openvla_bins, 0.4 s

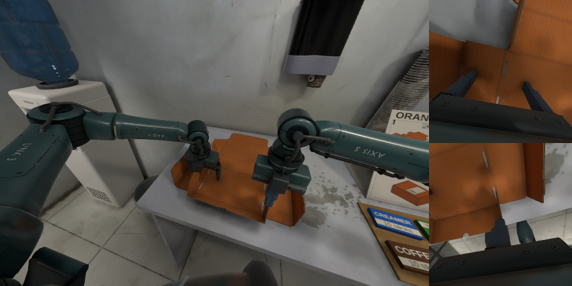R 144 151 375, -4 86 50, 92 22 -31, 0. L -37 119 567, 7 71 70, 93 21 -30, 100. Base. Head 15 35. Camera 439, 0 -82 -58

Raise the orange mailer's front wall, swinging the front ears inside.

141 120 161 128 128 128 0 128 128 128 128 128 128 232 128 128 128 128 128
